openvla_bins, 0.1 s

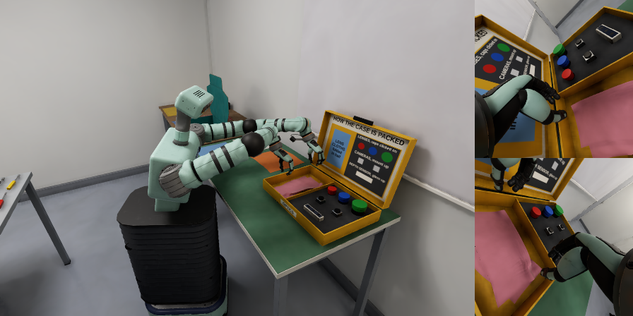R 233 63 1197, 4 89 46, 71 30 -64, 24, tips 13 21 105, 18 58 105, 4 57 106. L 392 22 1258, 6 88 46, -70 -30 65, 23, tips 12 -21 104, 18 -57 106, 3 -58 105. Base. Camera 1556, -4 -89 -46

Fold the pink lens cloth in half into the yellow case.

128 130 130 128 128 128 42 128 128 128 128 128 128 128 127 127 128 130 130 128 128 128 41 128 128 128 128 130 128 128 129 128 128 128 128
